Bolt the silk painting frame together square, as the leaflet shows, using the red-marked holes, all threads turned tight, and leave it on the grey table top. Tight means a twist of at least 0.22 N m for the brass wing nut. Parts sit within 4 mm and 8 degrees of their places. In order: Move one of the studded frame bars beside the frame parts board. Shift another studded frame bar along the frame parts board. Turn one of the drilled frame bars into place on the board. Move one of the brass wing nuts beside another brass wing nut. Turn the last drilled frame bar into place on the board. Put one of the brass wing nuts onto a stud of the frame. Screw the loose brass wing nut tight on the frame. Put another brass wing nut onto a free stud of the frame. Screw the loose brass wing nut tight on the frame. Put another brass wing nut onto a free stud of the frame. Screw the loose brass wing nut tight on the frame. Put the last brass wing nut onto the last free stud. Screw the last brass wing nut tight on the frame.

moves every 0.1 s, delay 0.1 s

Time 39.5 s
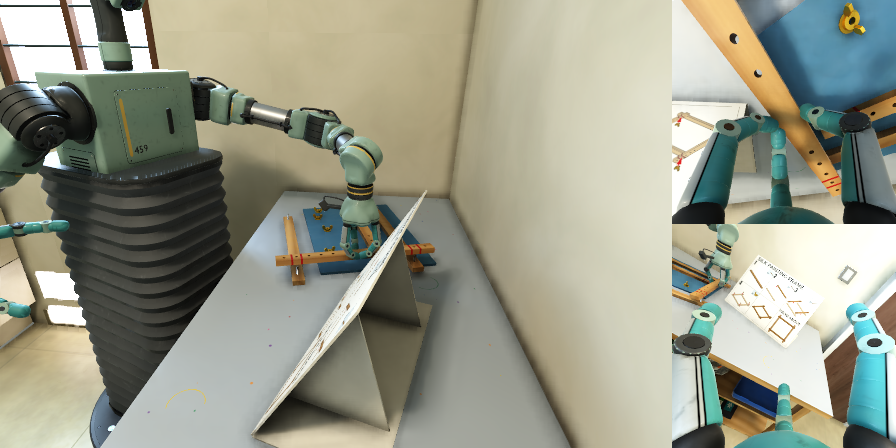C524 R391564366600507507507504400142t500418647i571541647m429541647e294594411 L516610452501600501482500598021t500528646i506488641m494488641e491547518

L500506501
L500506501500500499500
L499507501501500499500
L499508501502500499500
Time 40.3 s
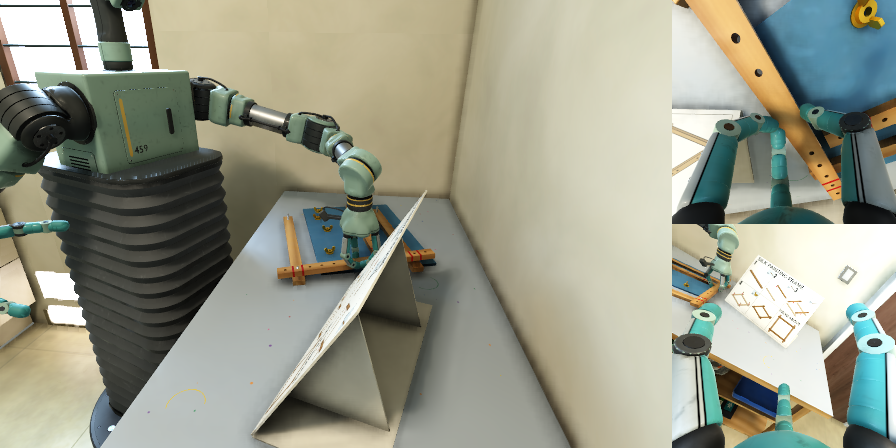C524 R391565366600507507507504400142t500418647i571541647m429541647e294594411 L516617451503600503482497598021t500528646i506488641m494488640e490550515

hold
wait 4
Lt500477490i490510492m510510492
Lt500488496i502503500m498502500
Lt500502500i516494505m484494505
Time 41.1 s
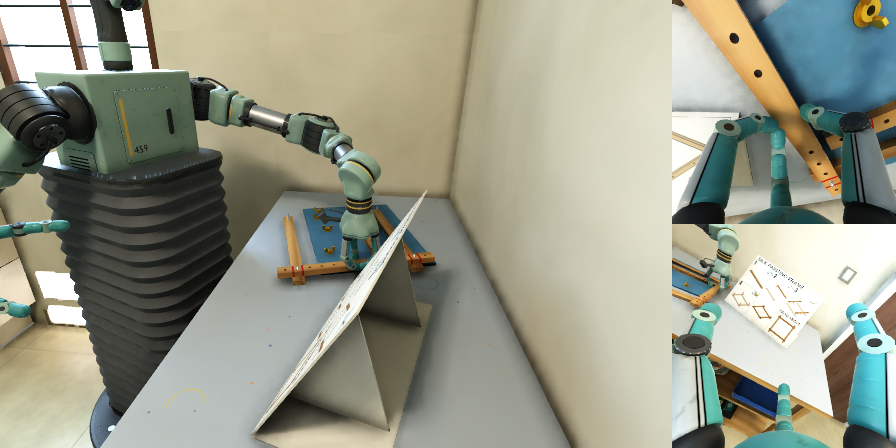C524 R391564366600507507507504400142t500418647i571541647m429541647e294594411 L516617451503600504482496598021t500528646i506488640m494488640e490550515

Lt500508501i522492506m478492506
Lt500509501i524492506m476492506
Li516498503m484498503
Lt500502500i507501501m493502501
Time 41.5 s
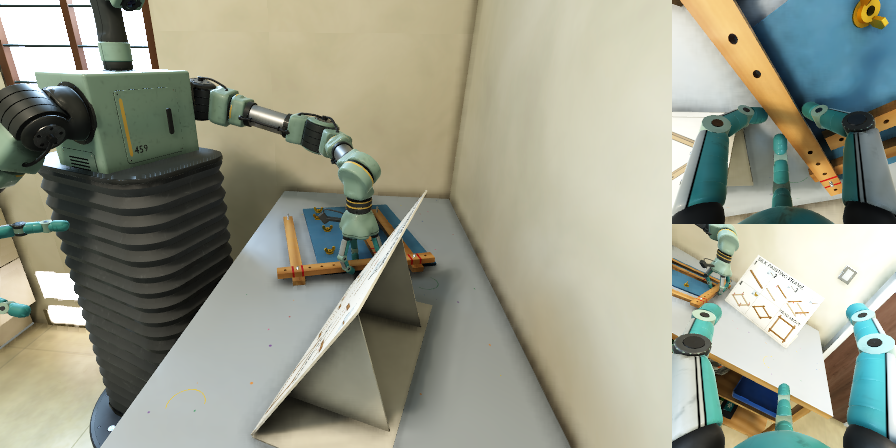C524 R391564366600507507507504400142t500418647i571541647m429541647e294594411 L516617451503600504482496598048t500534647i525481646m475481646e490550515

Li501503500m499503500
L499492502499500501500
L500480502498500501500t500499500
L500470502497500502500
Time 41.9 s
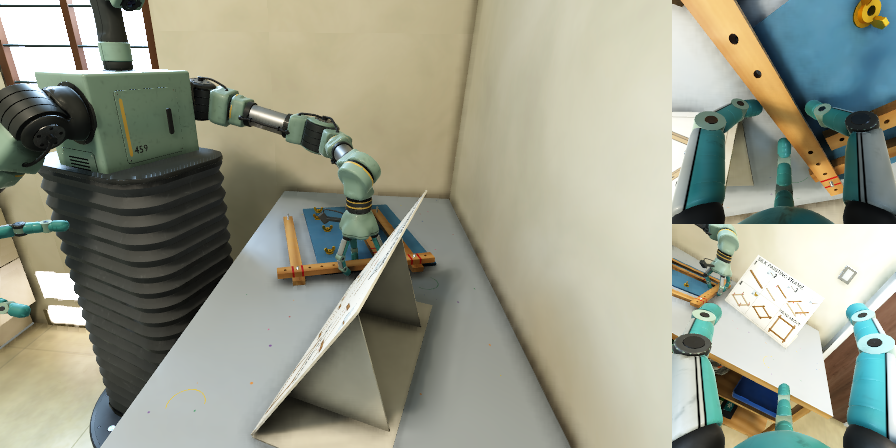C524 R391564366600507507507504400142t500418647i571541647m429541647e294594411 L516617451503600504482496598056t500536647i531482647m469482647e490550515

L500466502497500502500
L499471502
L499481501
L499491501499500501500
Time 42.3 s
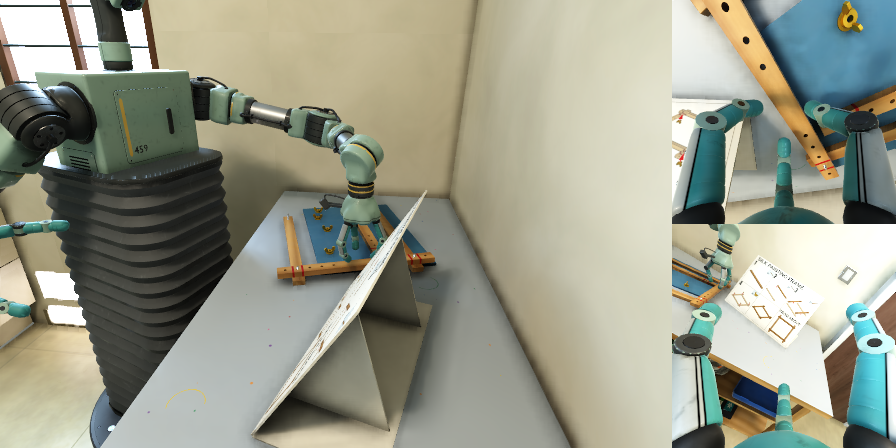C524 R391564366600507507507504400142t500418647i571541647m429541647e294594411 L516608452501600501482499598055t500535647i531482647m469482647e491545517

hold
hold
hold
Lt500502501i501499500m499499500
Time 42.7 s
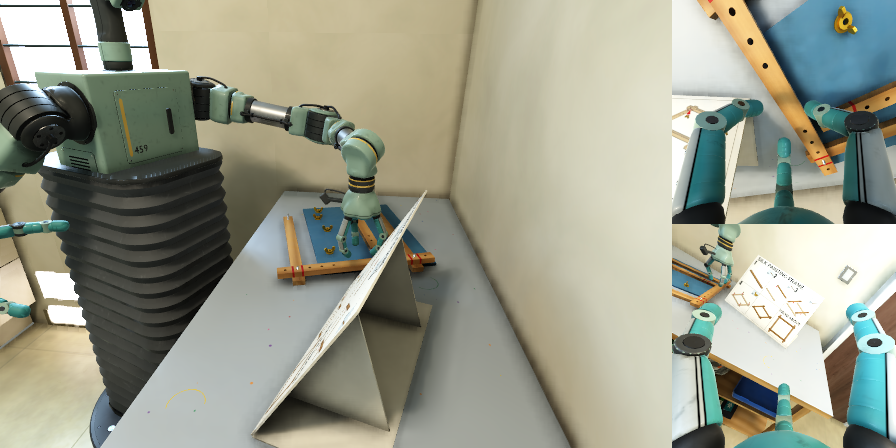C524 R391565366600507507507504400142t500418647i571541647m429541647e294594411 L516606451500600500482500598055t500535647i531482647m469482647e492544518

Lt500514504i511493503m489493503
Lt500527504i526485503m474485503
Lt500539500i534480500m466480500
Lt500533496i530483496m470483496
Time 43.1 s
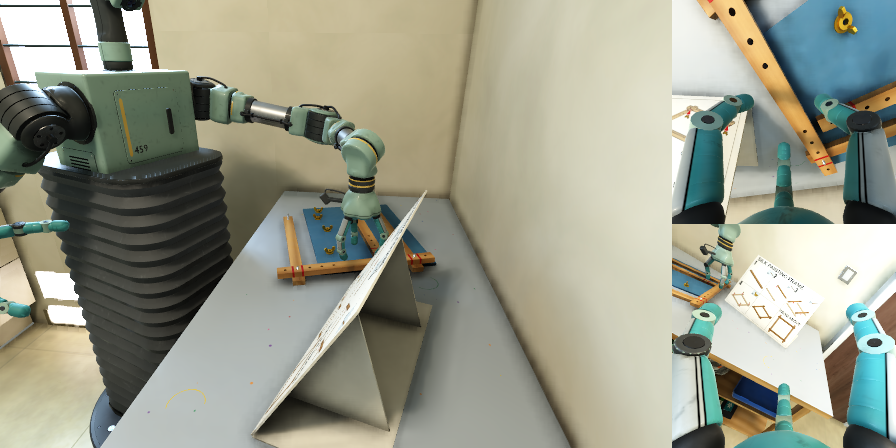C524 R391564366600507507507504400142t500418647i571541647m429541647e294594411 L516606451500600500482500598092t500554651i547473651m453473651e492544518

Lt500520496
Lt500509497
Lt500504499i503498499m497498499
hold
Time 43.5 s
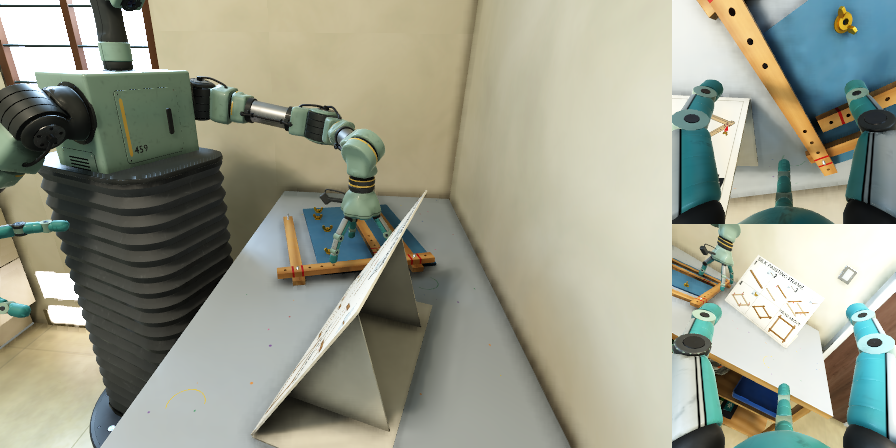C524 R391564366600507507507504400142t500418647i571541647m429541647e294594411 L516606451500600500482500598142t500581647i570460647m430460646e492544518

Lt500501500
Lt500499500
L498498508500508498500t500490500i492505500m508505500
L494498521499521495500t500487500i489506500m511506500
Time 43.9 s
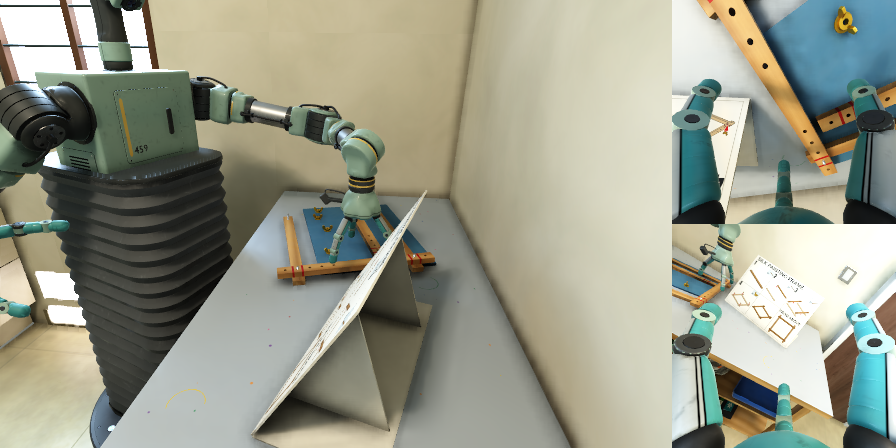C524 R391564366600507507507504400142t500418647i571541647m429541647e294594411 L516606451500600500482500598142t500582647i571459646m429459646e492544518

L489498537499537491500t500489500i490506500m510506500
L484499553499551487500t500492500i491505500m510506500
L481499561501560484500t500494500i490506500m510506500
L479499565503564483500t500495500i490506500m510506500
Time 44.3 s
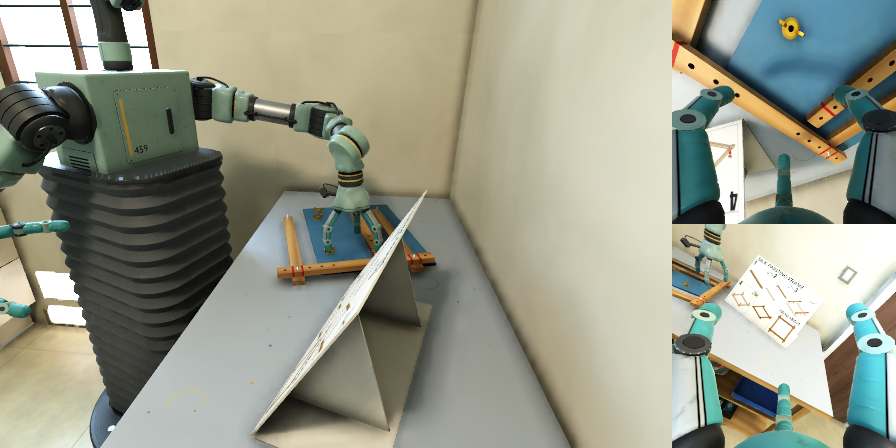C524 R391564366600507507507504400142t500418647i571541647m429541647e294594411 L513605463511599497525500597118t500568647i558467647m443467647e493543531

L480499560505560483500t500494500i490506500m510506500
L482499550505551485500t500493500i490506500m510506500
L486500536504536489500t500492500i490506500m510506500
L492499520503520494500t500492499i490506498m510506497
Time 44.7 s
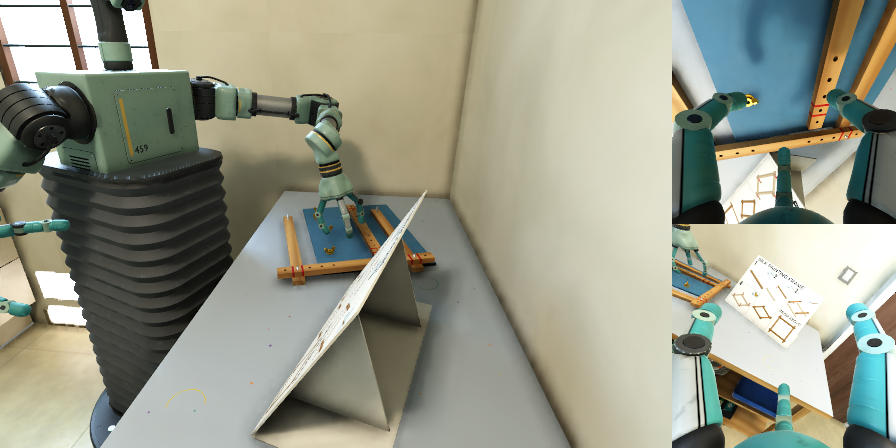C524 R391564366600507507507504400142t500418647i571541647m429541647e294594411 L507605483527596489580485558090t500558647i544475647m456475647e489539559

Lt500492500i490506494m510506494
Lt500491500i490506490m510506490
Lt500491500i489506488m511506489
L499499501t500489495i491505492m509505492
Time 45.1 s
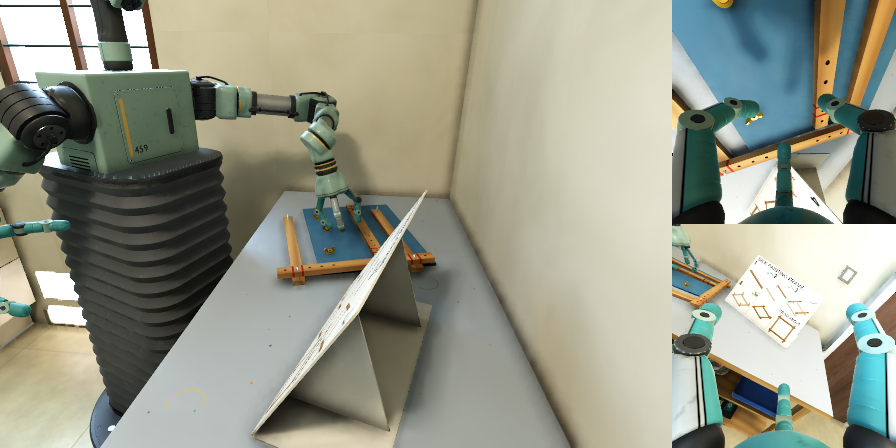C524 R391564366600507507507504400142t500418647i571541647m429541647e294594410 L506605485528595488584482551066t500549647i532482639m468482639e488538561

Lt500488490i496502495m503502495
Lt500489488i497501498m502501498
Lt500489491i498501499m501501499 B501499502
Lt500491499i493504497m508504497 B503495512
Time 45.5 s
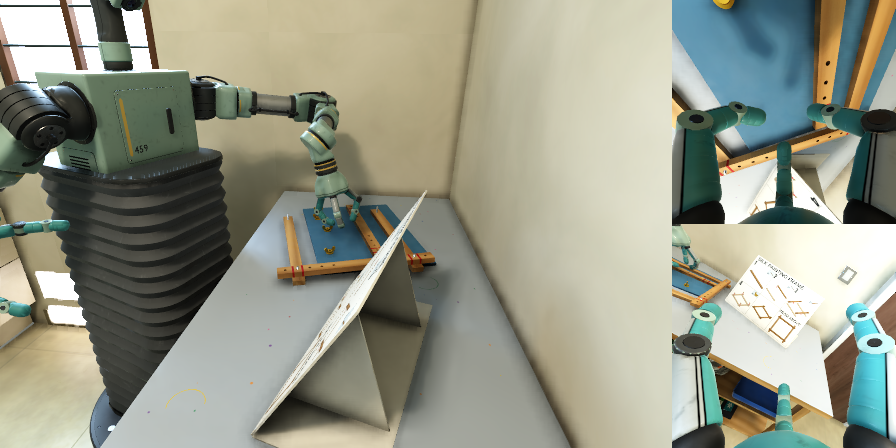C524 R391564366599507507507504400142t500418647i571541647m429541647e294594410 L506605485528595488584482552047t500535636i526485633m474485633e488538562

Lt500502502i500501500m501500500 B508488528
Lt500501498 B513480544
Lt500500496i503498501 B517475557
Lt500498498i498501499m501501499 B520472564
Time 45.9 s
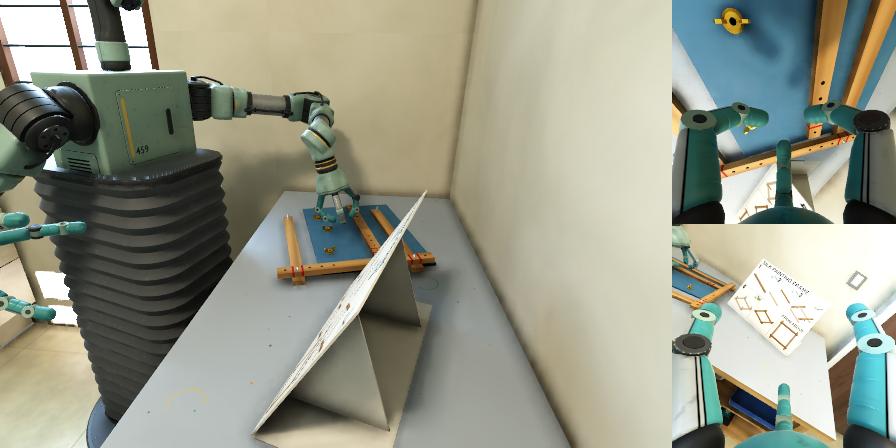C524 R407564361598507519519504402142t500418647i571541647m429541647e306594393 L507606493529595491577482562042t500531633i525486632m476486632e480538566

Lt500494498i491505495m509505495 B521471566
Lt500501500i500500501m499500500 B519473563
Lt500499500i503498502 B516477555
Lt500501500 B512482542
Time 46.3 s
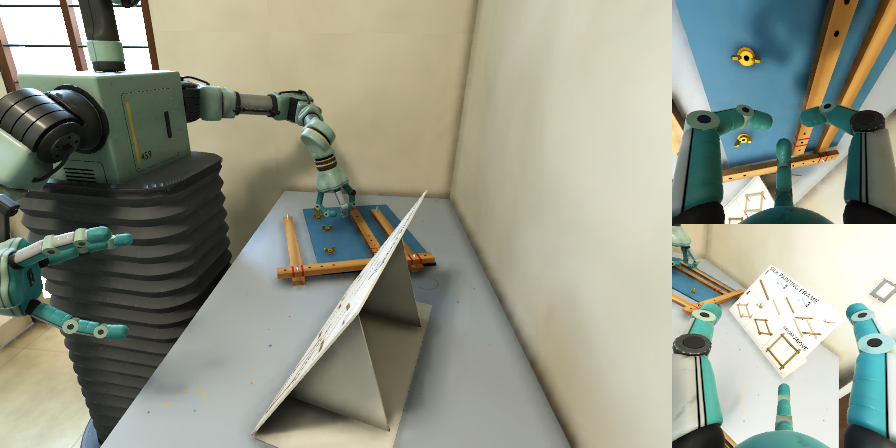C524 R430565355593507535535504406142t500418647i571541647m429541647e322594373 L506606502530595497565482573035t500529633i521488631m479488630e469538571

B507489525
Lm499499501
hold
hold
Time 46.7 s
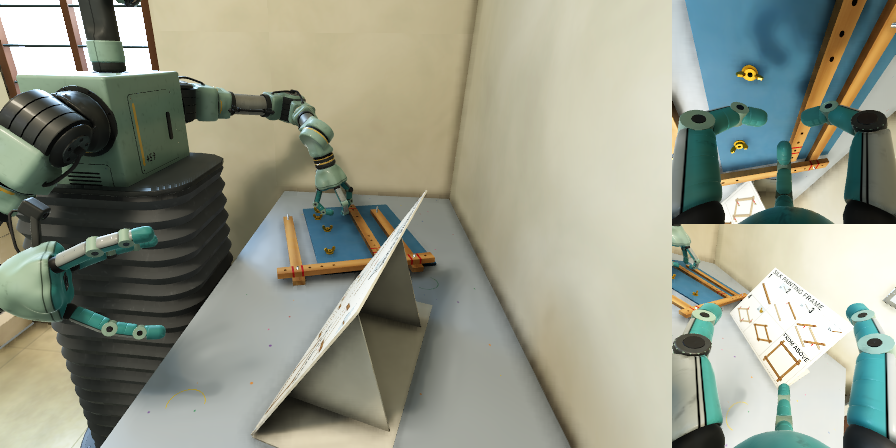C524 R439565355591507541541504409142t500418647i571541647m429541647e333594364 L505605507530595499561482577042t500529632i525486633m475486632e462538573

hold
hold
L492500510503505500500
L482501522505511500500
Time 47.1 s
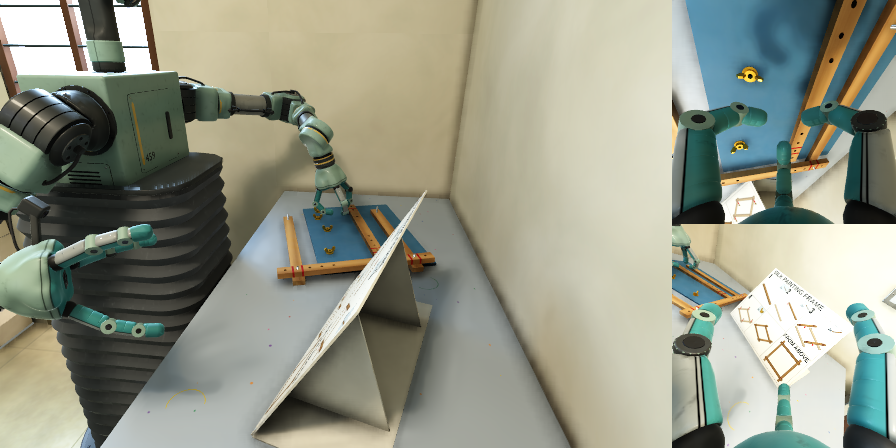C524 R439564356591507541541504409142t500418647i571541647m429541647e333594364 L505606507530595498561482577042t500529632i525486633m475485633e462538573

L471502538508518501500
L464503547510522501500
L461504553512525501500
L461504552512525501500
